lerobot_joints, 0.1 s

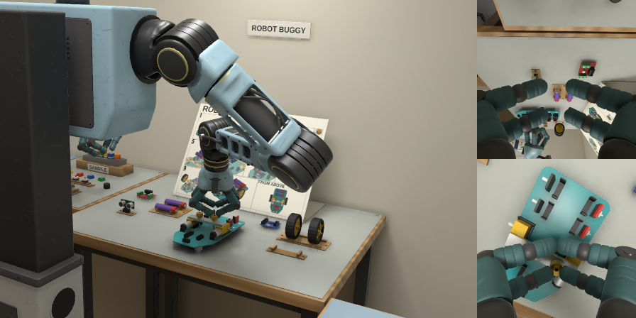R joints 21 48 -57 124 -145 80 -54, 367 -141 61, 21 11 -97, 45 -89 0, 0, tips 19 -7 108, 19 7 108, -19 11 110, -19 -11 110. L joints 76 70 -97 102 -76 59 24, 439 258 131, 0 -41 -91, 100 0 0, 16, tips 19 16 109, 19 -16 109, -19 -16 109, -19 16 109. Torso joints 781. Base. Camera -739 -737 534, 87 42 -25, 45 -89 4
{"right_j1.pos": 21.5, "right_j2.pos": 48.1, "right_j3.pos": -57.1, "right_j4.pos": 123.7, "right_j5.pos": -144.5, "right_j6.pos": 80.2, "right_j7.pos": -54.5, "right_grip.pos": 0, "right_thumb_x.pos": 18.6, "right_thumb_y.pos": -6.5, "right_thumb_z.pos": 108.3, "right_index_x.pos": 18.6, "right_index_y.pos": 7.1, "right_index_z.pos": 108.2, "right_middle_x.pos": -18.6, "right_middle_y.pos": 10.7, "right_middle_z.pos": 109.5, "right_ring_x.pos": -18.6, "right_ring_y.pos": -11.1, "right_ring_z.pos": 109.5, "left_j1.pos": 75.8, "left_j2.pos": 70.2, "left_j3.pos": -97.2, "left_j4.pos": 102.4, "left_j5.pos": -76.4, "left_j6.pos": 59.2, "left_j7.pos": 24.1, "left_grip.pos": 15, "left_thumb_x.pos": 18.6, "left_thumb_y.pos": 16.2, "left_thumb_z.pos": 108.8, "left_index_x.pos": 18.6, "left_index_y.pos": -16.4, "left_index_z.pos": 109.0, "left_middle_x.pos": -18.6, "left_middle_y.pos": -16.4, "left_middle_z.pos": 108.8, "left_ring_x.pos": -18.6, "left_ring_y.pos": 16.4, "left_ring_z.pos": 108.6, "t1.pos": 780.9, "forward.pos": 0.0, "left.pos": 0.0, "turn_left.pos": 0.0}

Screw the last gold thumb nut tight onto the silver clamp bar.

{"right_j1.pos": 16.1, "right_j2.pos": 41.1, "right_j3.pos": -52.5, "right_j4.pos": 122.8, "right_j5.pos": -155.7, "right_j6.pos": 91.9, "right_j7.pos": -20.4, "right_grip.pos": 0, "right_thumb_x.pos": 18.6, "right_thumb_y.pos": -6.3, "right_thumb_z.pos": 108.5, "right_index_x.pos": 18.6, "right_index_y.pos": 5.4, "right_index_z.pos": 106.9, "right_middle_x.pos": -18.6, "right_middle_y.pos": 6.8, "right_middle_z.pos": 107.6, "right_ring_x.pos": -18.6, "right_ring_y.pos": -7.1, "right_ring_z.pos": 107.6, "left_j1.pos": 76.8, "left_j2.pos": 70.0, "left_j3.pos": -98.4, "left_j4.pos": 102.2, "left_j5.pos": -76.0, "left_j6.pos": 58.9, "left_j7.pos": 23.9, "left_grip.pos": 15, "left_thumb_x.pos": 18.6, "left_thumb_y.pos": 17.0, "left_thumb_z.pos": 109.0, "left_index_x.pos": 18.6, "left_index_y.pos": -16.9, "left_index_z.pos": 108.8, "left_middle_x.pos": -18.6, "left_middle_y.pos": -17.0, "left_middle_z.pos": 108.7, "left_ring_x.pos": -18.6, "left_ring_y.pos": 17.2, "left_ring_z.pos": 108.3, "t1.pos": 781.4, "forward.pos": -0.2, "left.pos": -0.1, "turn_left.pos": 0.0}
